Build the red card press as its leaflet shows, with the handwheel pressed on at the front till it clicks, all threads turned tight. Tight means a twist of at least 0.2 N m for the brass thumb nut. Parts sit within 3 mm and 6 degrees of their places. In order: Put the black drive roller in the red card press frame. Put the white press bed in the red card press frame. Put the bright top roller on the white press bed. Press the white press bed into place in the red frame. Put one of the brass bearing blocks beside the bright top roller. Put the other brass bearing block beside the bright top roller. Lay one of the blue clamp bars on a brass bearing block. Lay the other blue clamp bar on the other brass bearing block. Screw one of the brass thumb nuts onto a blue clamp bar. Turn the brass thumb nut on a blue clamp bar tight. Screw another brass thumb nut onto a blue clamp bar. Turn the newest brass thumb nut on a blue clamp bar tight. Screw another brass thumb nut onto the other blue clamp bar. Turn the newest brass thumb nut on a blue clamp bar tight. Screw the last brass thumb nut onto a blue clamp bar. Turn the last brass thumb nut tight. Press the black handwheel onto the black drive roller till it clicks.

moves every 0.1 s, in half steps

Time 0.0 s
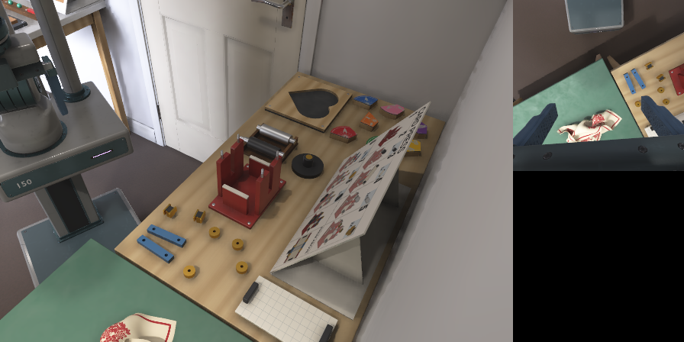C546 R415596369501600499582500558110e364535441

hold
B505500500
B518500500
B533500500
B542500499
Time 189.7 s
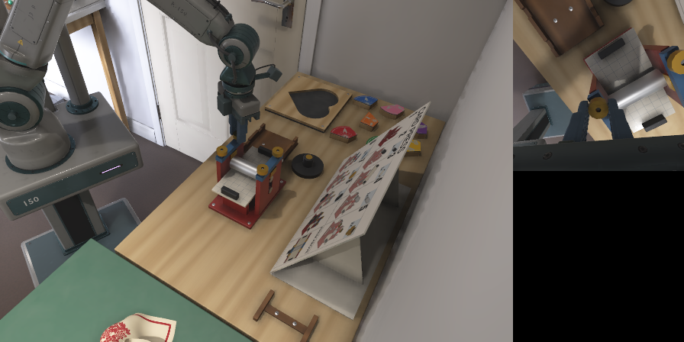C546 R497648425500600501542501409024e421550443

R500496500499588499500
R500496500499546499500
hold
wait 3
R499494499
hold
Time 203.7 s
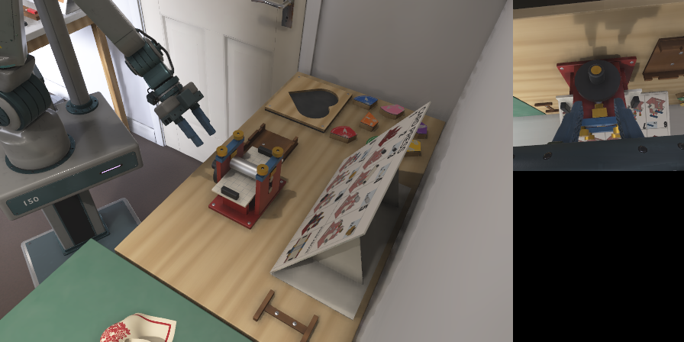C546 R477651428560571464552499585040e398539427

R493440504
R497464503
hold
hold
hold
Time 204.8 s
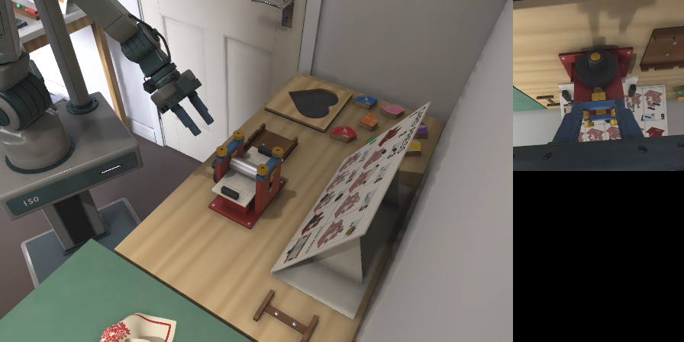C546 R477645428560571464552499585040e388536430

done
